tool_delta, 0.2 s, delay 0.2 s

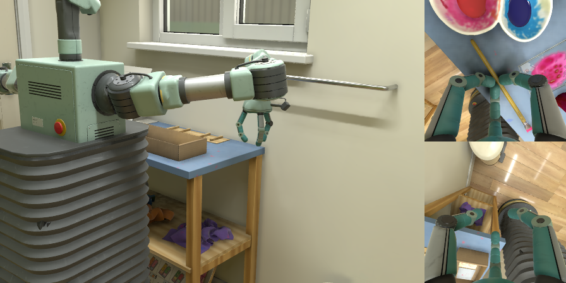R 149 358 1382, 0 100 -1, -77 0 -64, 52, tips 0 -35 147, 30 17 147, -29 17 147. L -675 481 1997, 12 99 11, 64 -16 75, 6, tips 0 16 136, 8 -4 134, -6 -4 135. Base. Camera 483, 1 26 97, 100 -2 0

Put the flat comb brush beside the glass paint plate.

R501500500500500500499t500500500i500500500m500500500 L499500498500500500583t500528511i542475512m454475512 B500500500
